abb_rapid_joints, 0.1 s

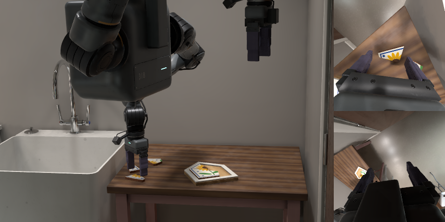R joints 149 7 -115 102 -59 53 -172, 392 10 1329, 0 0 -100, 0 -100 0, 94. L joints -37 72 -99 121 58 -34 110, -172 333 844, 0 0 -100, -85 53 0, 91. Torso joints 681. Base. Camera 771 -1309 1496, -43 87 -22, 90 43 -4
T_ROB_R: MoveAbsJ [148.7,6.7,-114.9,102.4,-59.0,53.3,-172.4], vmax, fine, tool0;
T_ROB_R: g_MoveTo 94.0;
T_ROB_L: MoveAbsJ [-36.6,72.0,-98.9,121.1,58.2,-33.7,109.9], vmax, fine, tool0;
T_ROB_L: g_MoveTo 90.7;
Set_torso [680.8];
Set_base [0.0,0.0,0.0];

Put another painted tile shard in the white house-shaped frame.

T_ROB_L: MoveAbsJ [-35.8,70.9,-98.1,118.8,56.1,-33.9,112.3], vmax, fine, tool0;
Set_base [-0.1,0.0,0.0];
